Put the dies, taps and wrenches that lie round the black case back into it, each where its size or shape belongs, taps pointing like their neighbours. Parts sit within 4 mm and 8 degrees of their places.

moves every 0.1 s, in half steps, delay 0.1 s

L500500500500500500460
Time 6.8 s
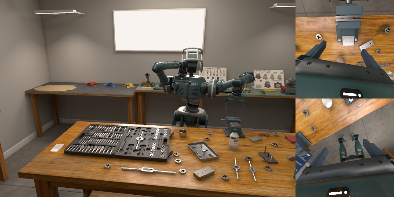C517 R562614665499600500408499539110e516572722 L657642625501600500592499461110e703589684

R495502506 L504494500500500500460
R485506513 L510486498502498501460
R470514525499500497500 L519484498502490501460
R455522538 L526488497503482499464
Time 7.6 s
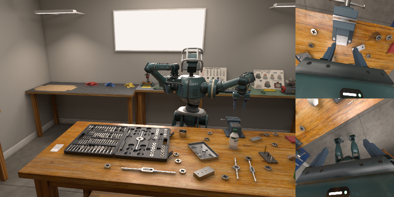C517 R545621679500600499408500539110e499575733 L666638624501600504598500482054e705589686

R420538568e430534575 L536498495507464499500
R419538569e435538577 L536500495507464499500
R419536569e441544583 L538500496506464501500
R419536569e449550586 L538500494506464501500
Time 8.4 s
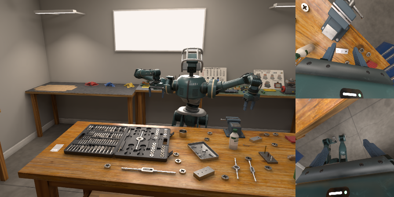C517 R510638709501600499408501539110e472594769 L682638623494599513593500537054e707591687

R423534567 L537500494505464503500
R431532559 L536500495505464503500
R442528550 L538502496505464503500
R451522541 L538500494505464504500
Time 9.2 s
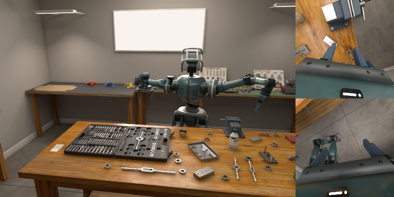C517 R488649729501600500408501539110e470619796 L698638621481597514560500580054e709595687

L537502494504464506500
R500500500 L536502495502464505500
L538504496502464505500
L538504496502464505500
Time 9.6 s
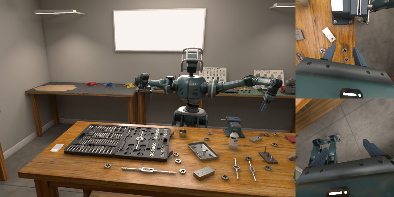C517 R487649729501600500408500539110e471620797 L707638620472596509532500595054e711598688

L536506495502464505500
L536508495502464505500
L536514495502464505500
L533516496501464507500
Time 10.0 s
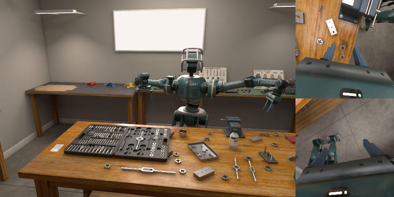C517 R487649729501600500408500539110e471620797 L714640619467594503509500600054e712600689

L529520496499464506500
L524526496499462506500
L517528497499468506500
L509526500500474504500
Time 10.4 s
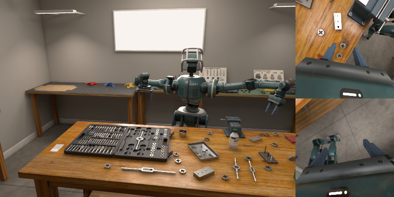C517 R487649729501600500408500539110e471620797 L720645618463593493481500598054e716606692

L504522500501478503500e515536519
L501522498499480502500e514526518
L498522499498480504500e513508524
L498522499498478504500e511492528
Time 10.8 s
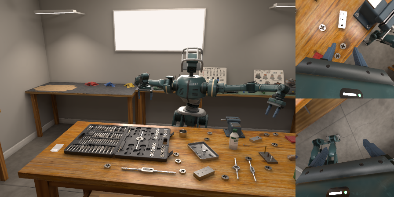C517 R487649729500600500408500539110e471620797 L721650618463592486465500594054e719613696

L502522501498476504500e509480531
L502528501498472504500
L502534501497466505500
L502538501496464507500
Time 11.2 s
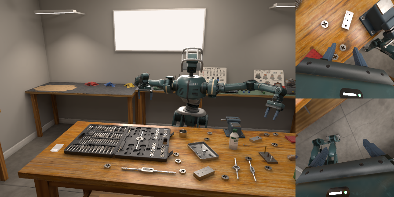C517 R487649729501600500408500539110e471620797 L721655618464590477447500585054e722610702

L502538501497464505500
L502536501496464505500
L502534501496464505500
L502532501496466505500
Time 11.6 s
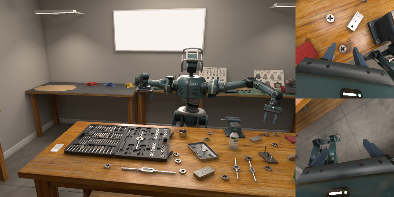C517 R487649729500600500408500539110e471620797 L721664618468588465426500567054e723605709

L500530500496470503500
L500526500496474503500
L500524500497478501500
L500522500497482501500
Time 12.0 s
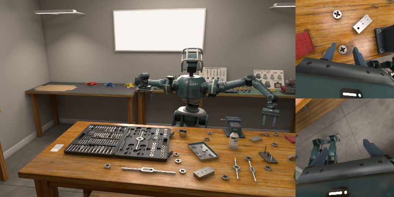C517 R487649729500600500408500539110e471620797 L721670618475586456413500549054e723601713

L500522500497486501500
L502520501499490502500
L502516501500496500500
L500510500
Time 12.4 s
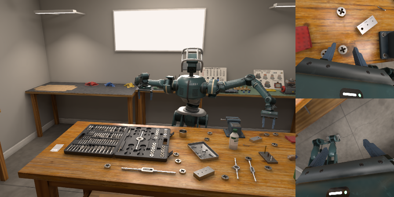C517 R487649729500600500408500539110e471620797 L721674618478585453409499541054e722600714

hold
L500502500500500500500
L500500500
hold
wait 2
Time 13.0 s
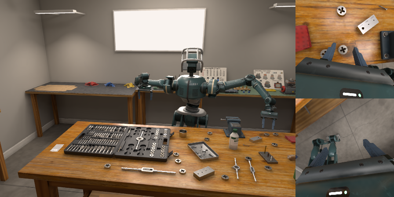C517 R487649729500600500408500539110e471620797 L721675618479585452409500541054e722601714

L500514500
L500528500
L500534500
L501532498
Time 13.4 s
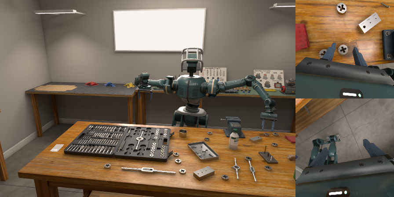C517 R487649729500600500408500539110e471620797 L721679618479585452409500541054e723602713

L500528500
L500522500
L500518500
L500516500
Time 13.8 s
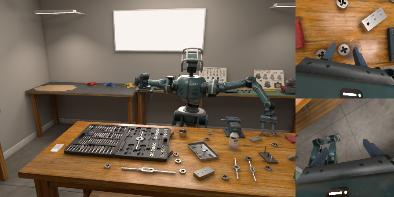C517 R487649729500600500408500539110e471620797 L721685618478585452409500541054e723604711

L500510500
hold
hold
L500500500500500500476
hold
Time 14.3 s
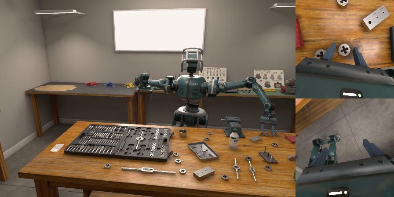C517 R487649729500600500408500539110e471620797 L721686618479585452409500541054e723605711

hold
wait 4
L500500500500500500490
hold
hold
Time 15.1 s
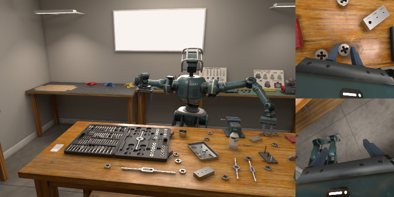C517 R487649729500600500408500539110e471620797 L721686618479585452409500541036e723605711

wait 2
L500490500
L499476502
L499456502
L500440500
L500424500
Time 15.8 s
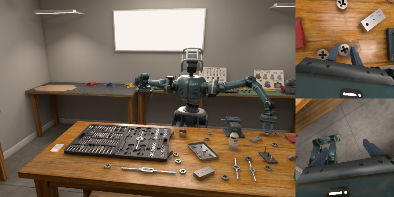C517 R487649729500600500408500539110e471620797 L721681618479585452409500541036e723603712

L500414500
L500418500
L500434500
L500454500
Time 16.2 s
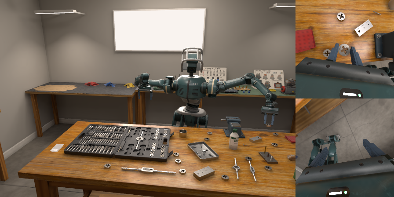C517 R487649729500600500408500539110e471620797 L721664618479585452409500541036e722597716

L500470500
L500486500
hold
hold
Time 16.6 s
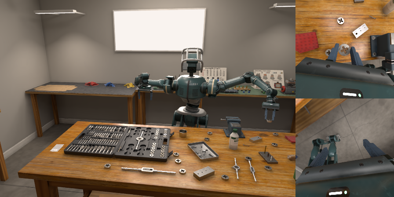C517 R487649729500600500408500539110e471620797 L721657618479585453409500541036e721595717

R500496500 L500496500
R500482500e500482500 L500482500e498480499
R500466500e500464500 L500464500e498462499
R500454500e500454500 L500454500e500456500
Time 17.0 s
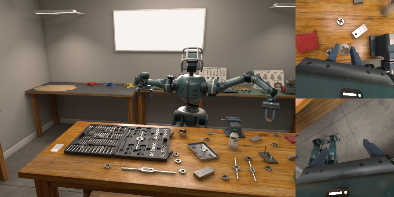C517 R487646729500600500408500539110e470618797 L721654618479585452409500541036e721594717

R500450500e499454497 L500450500e499456502
R500454500e501458498 L500454500e499458502
R500460500e500462500 L500460500e500460500
R500468500e501464503 L500468500e501462498
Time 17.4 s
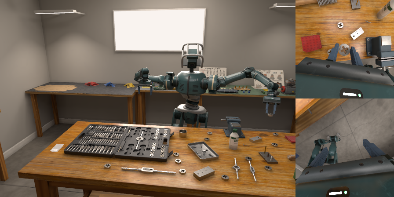C517 R487636729500600500408500539110e470609797 L721644618479585452409500541036e721584717

R500484500e500474504 L500482500e501472498
R500496500
hold
hold
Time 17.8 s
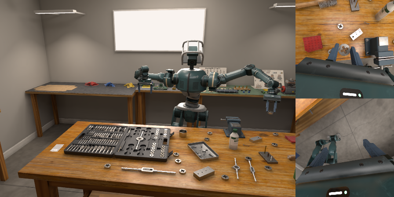C517 R487633729501600500408501539110e471603797 L721641618479585452409500541036e721578717

hold
hold
B503498498
B511493493
B522485486
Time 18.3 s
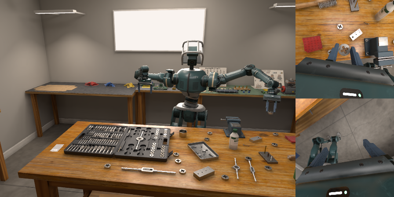C517 R487632729500600500408500539110e470603797 L720641617478585452409500541036e720578717

B532478479
B540473474
B546469471
B550466468
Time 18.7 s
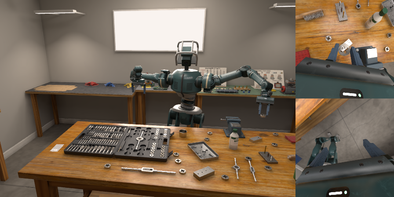C517 R470632727500600500411500545110e460603796 L695641600475585454412500547036e705578702

B552465466
B552464466
B549466468
B545469471
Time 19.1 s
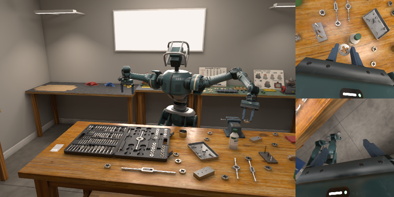C517 R443633726501600500416501554110e441603796 L654641577471586457417500556036e675578677

B539474475
B531480480
B522486486
L504500502499500502500 B511492493
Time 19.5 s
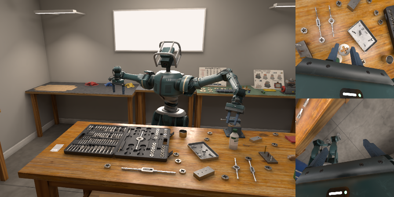C517 R425633727501600500420501560110e426603798 L624641563468586459421500562036e650578661

hold
hold
hold
hold
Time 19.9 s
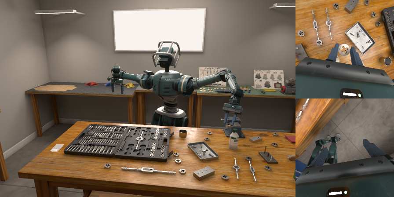C517 R423632728500600500420500560110e424603798 L622641563467585459422500562036e646578659

hold
hold
hold
hold
L493490505
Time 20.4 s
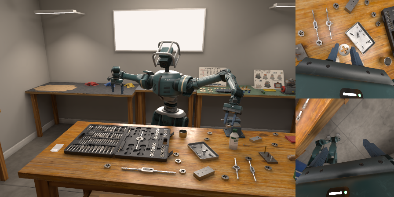C517 R423632728500600500420500560110e424603798 L622641563467585459422500562036e646578659

L483480512500502500500
L463480524500508500500
L445488535500516500500
L430494542500526500500
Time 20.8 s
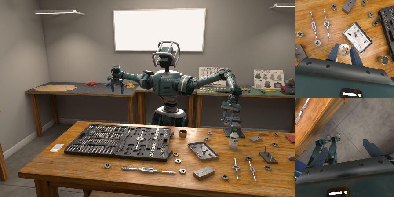C517 R423632728500600500420500560110e424603798 L618638565466585460423500564036e646576661

L426496546500534500500
L425498548500538500500
L425498548500538500500
L425500548500538500500
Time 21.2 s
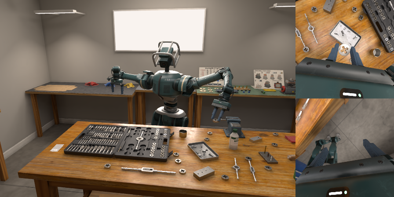C517 R423632728500600500420500560110e424603798 L600637576457585470443500582036e647576663

L425500548500538500500
L425500548502538501500
L426500546501538503500
L423500547499538502500
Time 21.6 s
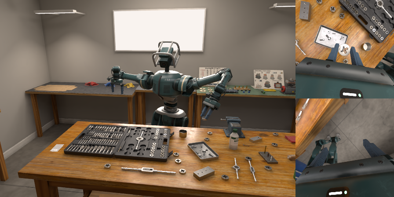C517 R423632728500600500420500560110e424603798 L584637587451585484469500595036e647579660

L425498548500538500500
L425498548500538500500
L426500546500538500500
L425500548500538500500
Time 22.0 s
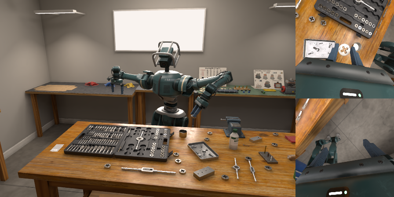C517 R423632728500600500420500560110e424603798 L569637595448585496493500600036e646583655

L425500548502538501500
L426500546502538501500
L428500547500536500500
L433500545500534500500e446638424
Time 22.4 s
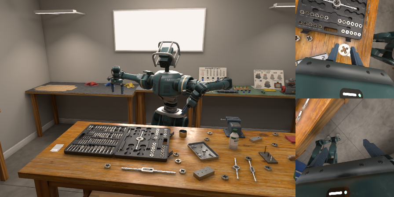C517 R423632728500600500420500560110e424603798 L553637606449585512522500597036e642595642

L435500542500534500500e424636427
L430500542500534500500
L426500546500536500500
L424500550500538500500
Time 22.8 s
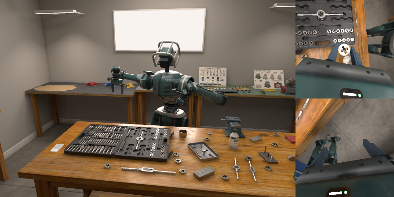C517 R423632728500600500420500560110e424603798 L538637615454585524546500589036e627621627

L424500550502538501500
L425500548502538501500
L425500548499538502500e406502469
L425500548499538502500e412488475
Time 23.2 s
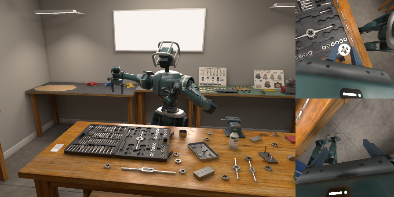C517 R423632728500600500420500560110e424603798 L522637625463585536569500572036e604631617

L428500547500536500500e412482479
L428506547500536500500e409488486
L428514547502538501500e407494494
L436530540502538501500e422494500
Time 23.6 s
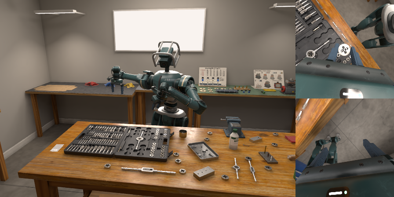C517 R423632728500600500420500560110e424603798 L505638635475586545587500549036e584628612

L449552531499536502500e439504506
L471570519499536502500e457520510
L488582507499536502500
L497582501500534500500
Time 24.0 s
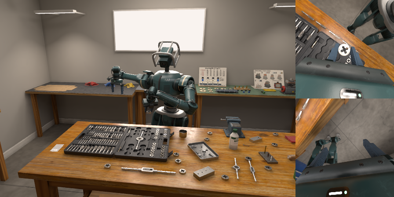C517 R423633728500600500420500560110e424603798 L494649642488585551597500523036e570630613

L500576500500532500500
L501568498500530500500
L503560499500526500500
L501550498499520502500
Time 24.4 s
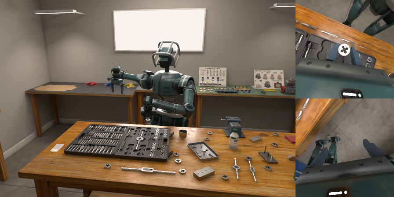C517 R423632728500600500420500560110e424603798 L494665643501585553600500498036e566636616

L500544500499516502500
L500536500500510500500
L500526500500506500500
L500514500
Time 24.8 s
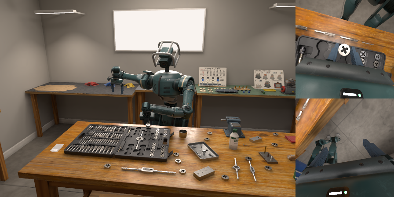C517 R423632728500600500420500560110e424603798 L494675642508585552599500485036e564639618

hold
hold
L500500500
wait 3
L506504496
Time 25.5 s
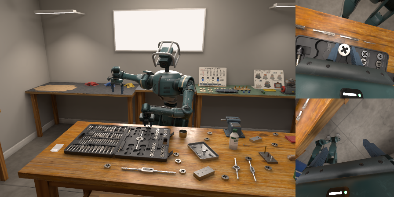C517 R423632728500600500420500560110e424603798 L494677642508585552599500484036e564640618

L511510492
L508514493
L504514497
hold
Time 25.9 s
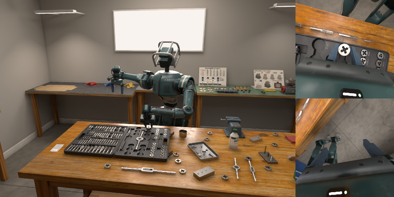C517 R423632728500600500420500560110e424603798 L496680641508585552599500484036e566641618

L500502500498500499500
hold
hold
L500502500
L500504500500500500510
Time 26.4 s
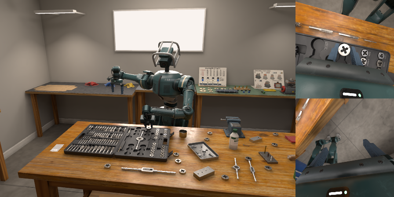C517 R423632728500600500420500560110e424603798 L496680641508585551599500484036e566641618

L500504500500500500509
hold
hold
hold
